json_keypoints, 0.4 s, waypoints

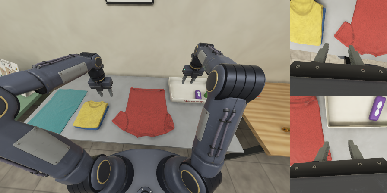R 558 -291 262, 9 0 -100, 0 -100 0, 48. L 438 238 262, 0 0 -100, 0 -100 0, 50. Base. Head 0 50. Camera 49 1 708, 64 0 -77, 0 -100 0
{"right": {"points": [547.6, -291.7, 381.0, 558.2, -257.1, 261.6, 558.4, -325.6, 261.4]}, "left": {"points": [438.3, 237.5, 381.7, 438.3, 202.4, 261.7, 438.0, 272.7, 261.7]}, "base": [0.0, 0.0, 0.000], "head": [0.001, 0.872]}

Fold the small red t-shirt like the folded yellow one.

{"right": {"points": [548.2, -292.8, 380.4, 558.7, -258.2, 261.0, 558.9, -326.7, 260.8]}, "left": {"points": [438.9, 236.4, 381.6, 438.9, 201.2, 261.6, 438.6, 271.6, 261.6]}, "base": [-1.8, -51.7, 0.175], "head": [0.002, 0.870]}
